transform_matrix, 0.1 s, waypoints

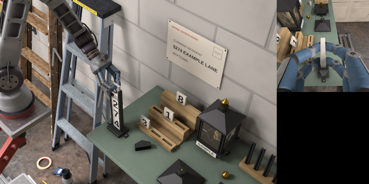R 543 -308 288, -2 -79 -62, -100 2 1, 4, tips 18 -10 146, 18 10 146, -18 10 146, -18 -10 146. Camera -203 -1189 1373, 51 50 -70, 70 -71 0
matrix: -0.001 -1.000 -0.018 0.543 -0.618 0.015 -0.786 -0.308 0.787 0.010 -0.617 0.288; gripper: 0.004; thumb: 0.018 -0.010 0.146; index: 0.018 0.010 0.146; middle: -0.018 0.010 0.146; ring: -0.018 -0.010 0.146

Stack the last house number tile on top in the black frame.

matrix: -0.001 -1.000 -0.020 0.543 -0.615 0.017 -0.788 -0.308 0.789 0.011 -0.615 0.260; gripper: 0.000; thumb: 0.018 0.006 0.137; index: 0.018 -0.013 0.134; middle: -0.018 -0.013 0.134; ring: -0.018 0.013 0.134
